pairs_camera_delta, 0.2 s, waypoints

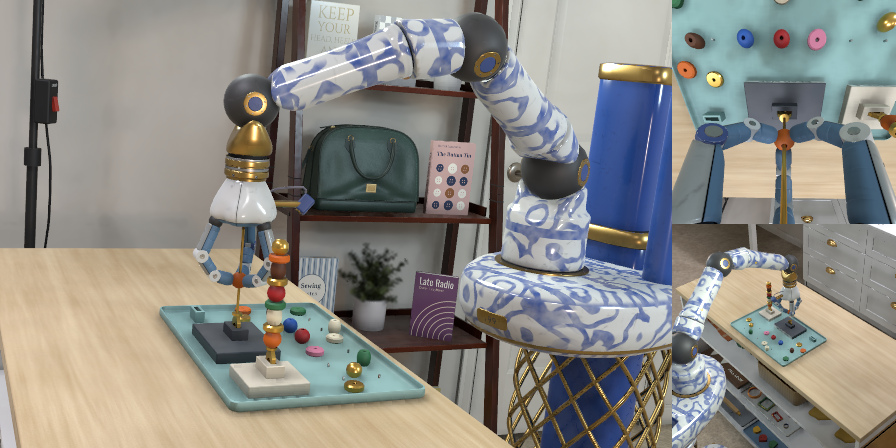R -135 84 1212, -9 98 19, -11 18 -98, 16, tips 0 -16 132, 15 7 132, -13 7 132. Camera 406, 9 -98 -18

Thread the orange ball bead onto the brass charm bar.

position x=+0 y=-9 z=-2 grip=+1 thumb thumb_x=+0 thumb_y=-1 thumb_z=+0 index index_x=+1 index_y=+0 index_z=+0 middle middle_x=-1 middle_y=+0 middle_z=+0
